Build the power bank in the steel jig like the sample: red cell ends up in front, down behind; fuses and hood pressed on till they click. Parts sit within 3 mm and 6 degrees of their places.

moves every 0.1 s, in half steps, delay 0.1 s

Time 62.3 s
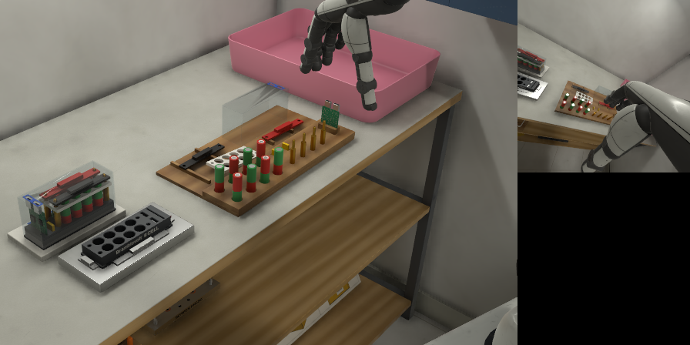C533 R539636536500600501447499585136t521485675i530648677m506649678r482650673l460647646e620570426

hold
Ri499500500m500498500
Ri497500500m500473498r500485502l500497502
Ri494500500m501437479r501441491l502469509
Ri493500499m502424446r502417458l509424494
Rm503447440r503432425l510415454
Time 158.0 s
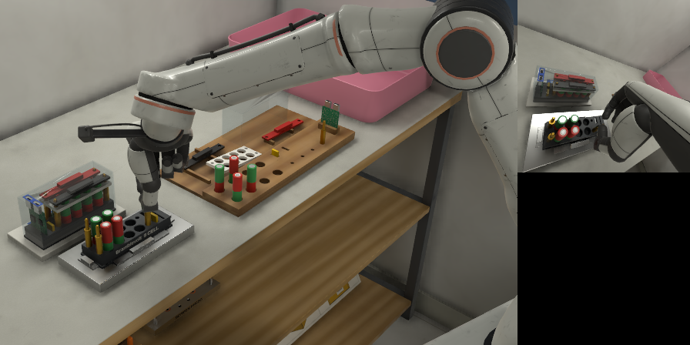C533 R459682514498600500479499598004t524548655i526585657m509561605r486558591l469556584e565582453

R523444526500510500500r500499502
R541446545498518499500
R557456563496524498500r500499501
R565470574496526498500
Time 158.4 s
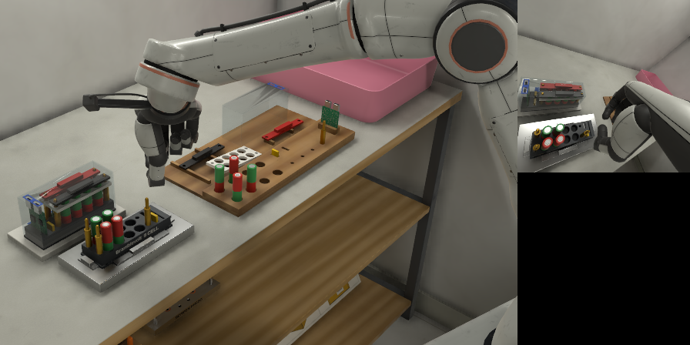C533 R465671521498600500489500599004t524548655i526585657m509561605r486557593l469556584e570580455

R568482577498528499500
R568492577499530497500
R569500580499530497500
R568506577498530499500
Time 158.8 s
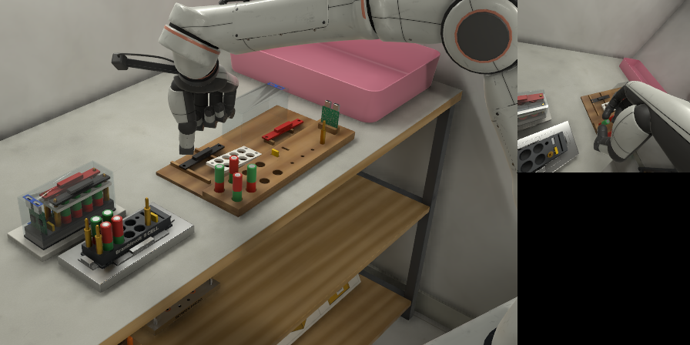C533 R480668538498600498511503599004t524548655i526585657m509561605r486557594l469556584e572580460

R570510578498530499500
R568514577498530499500
R566520576499530497500
R567524575501528498500
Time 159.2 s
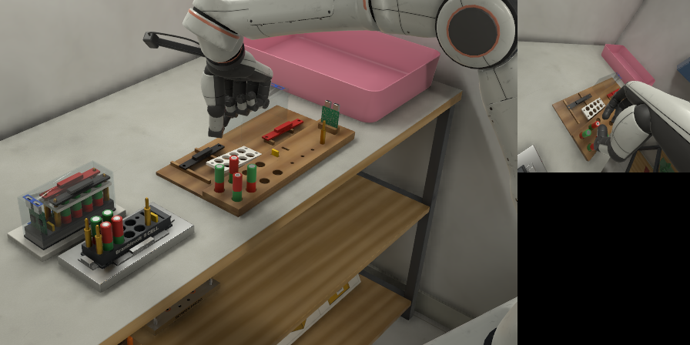C533 R494671555497600496533505594004t524548655i526585657m509561605r486557594l469556584e572583468

R568530573500528500500
R565534574500528500500
R561542569498526499500
R555552562500524500500
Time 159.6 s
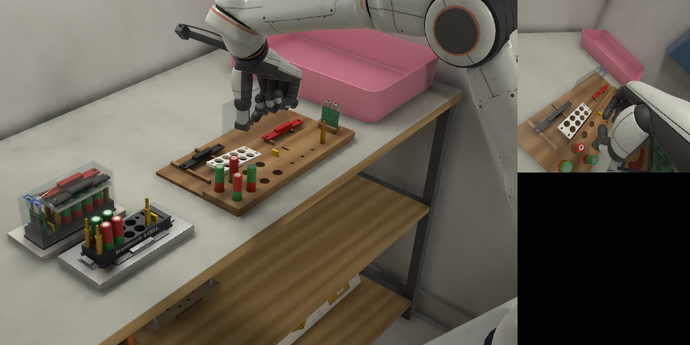C533 R508678571496600495552506585004t524548655i526585657m509561605r486557594l469556584e571587477

R550558554500520500500
R534558537500514500500
R520552520503508499500
R510536507503504499500
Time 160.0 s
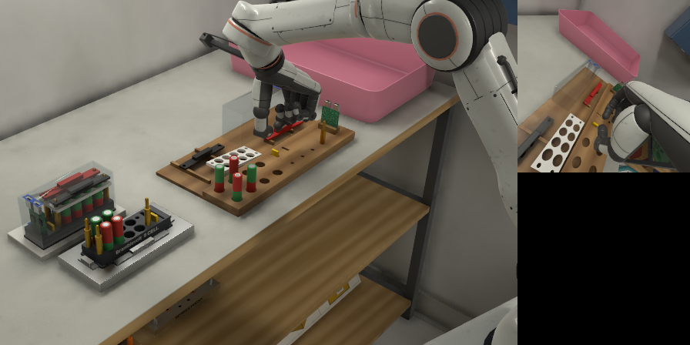C533 R517691582495600494563508577004t525548655i526585657m509561605r486557594l469556584e569593484

R504520500
R501508498
hold
hold
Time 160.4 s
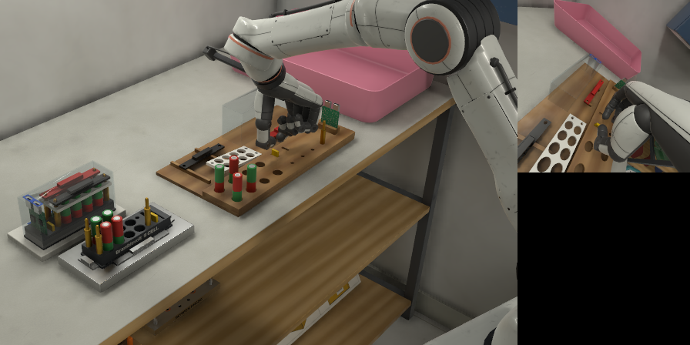C533 R518696582495600495564507577004t525548655i526585657m509561605r486557594l469556584e569594485

R500506500500502500500
R501516498
R501520498500502500500
R503516499
